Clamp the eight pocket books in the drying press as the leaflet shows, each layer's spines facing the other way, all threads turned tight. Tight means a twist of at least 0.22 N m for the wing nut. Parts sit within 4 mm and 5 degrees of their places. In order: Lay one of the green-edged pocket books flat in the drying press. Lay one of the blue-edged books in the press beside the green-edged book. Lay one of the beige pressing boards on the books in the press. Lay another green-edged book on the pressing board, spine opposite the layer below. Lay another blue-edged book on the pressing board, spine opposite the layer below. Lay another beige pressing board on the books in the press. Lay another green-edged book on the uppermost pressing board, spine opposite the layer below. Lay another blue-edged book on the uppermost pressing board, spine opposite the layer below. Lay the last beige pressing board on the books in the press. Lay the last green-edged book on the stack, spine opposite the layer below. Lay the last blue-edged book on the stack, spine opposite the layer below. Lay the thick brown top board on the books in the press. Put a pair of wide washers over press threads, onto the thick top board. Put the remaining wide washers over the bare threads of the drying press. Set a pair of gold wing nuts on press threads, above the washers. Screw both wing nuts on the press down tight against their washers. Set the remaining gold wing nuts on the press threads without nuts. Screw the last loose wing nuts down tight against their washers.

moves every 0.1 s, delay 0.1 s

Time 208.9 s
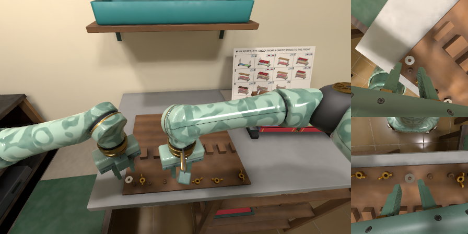C542 R501610306500600500403500474032e571543302 L458611306500600500582500557032e389564283 E500542

hold
hold
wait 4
R499502500 L500503500
R499506500 L500506500
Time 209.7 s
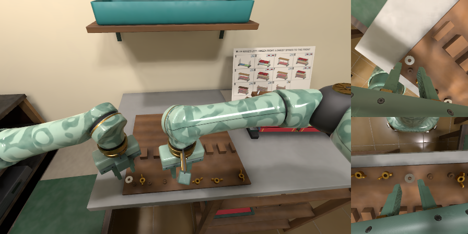C542 R500610306500600500403500474032e571543302 L458611307500600500582500557032e389564283 E500542

R500511500 L500511499
R500515500 L500516499
R500517500500501500500 L500518499
R500516500 L500517499
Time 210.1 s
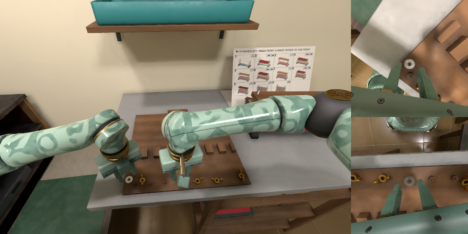C542 R500616306500600500403500474032e571547302 L458617307500600500582500557032e389566282 E500542

R500513500 L500512500
R500508500 L500508500
R500503499
L500501499
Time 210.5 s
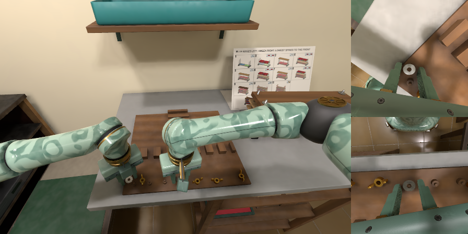C542 R500621306500600500403500475032e570551302 L457622307500600500582500557032e389569281 E500542

hold
hold
R500500500501500500468 L500500499500500501468
hold
hold
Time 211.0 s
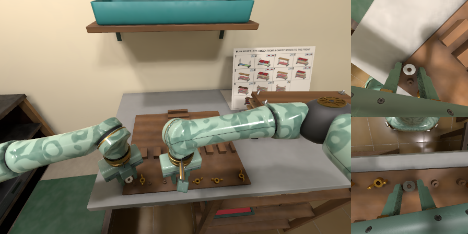C542 R500621306500600500403500475022e570551302 L458622307500600500582500557021e390569281 E500542

hold
R500496500 L500497500
R500491499 L500493500
R503483502500498500500 L501485501500499500500
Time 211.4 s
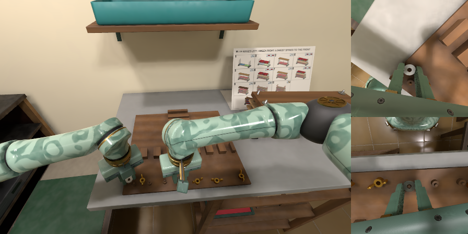C542 R500620306500600501403500475022e570550302 L457622307499600500582500557021e390569281 E500542

R508474507500494500500 L503476504500497500500
R517466517499486500500 L506468512500491500500
R528464526499477500500 L511465523500483500500
R538464533500472500500e531490491 L515463531500477500500
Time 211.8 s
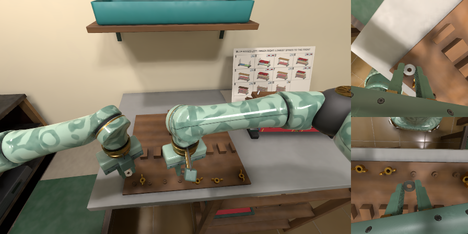C542 R505608311500600500408500460022e578542301 L459610311500600500576500565021e393563286 E500542

R544464535500469499500 L517462536500473500500e525476522
R547465532500468499500 L518461537500472500500e527472522
R549465530500468499500 L519461537500472500500e528469520
R551465528501467499500 L520461538501471500500e531470518
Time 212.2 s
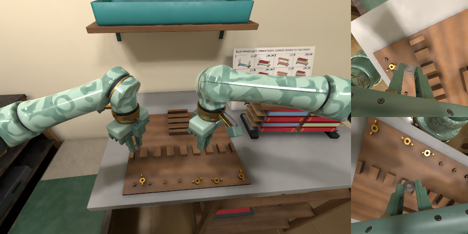C542 R524593325499600500436500424022e592539295 L467594326500600499545501589021e404551296 E500542

R553465525500468499500 L521461538501471501500e535468516
R553467521500469499500 L521462536501472500500e535468513
R554467518500470499500 L520462535502472500500
R545473513500475499500 L516469529502477500500
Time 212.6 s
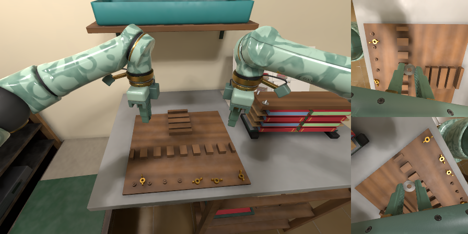C542 R544580335500600500473500404022e600536291 L474579340500600499508501600021e416540301 E500542

R532481508500483499500 L512478520501484500500
R517490504500491499500 L506489511501492500500
R506495501 L501496505501497500500
R501498500500499500500
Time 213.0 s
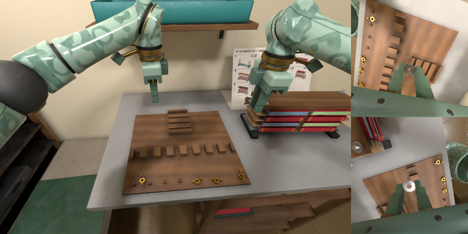C542 R559571339500600500500500400022e605534287 L480569349500600499483501599021e427533302 E500542

L500500499
hold
B500498500
B502492500
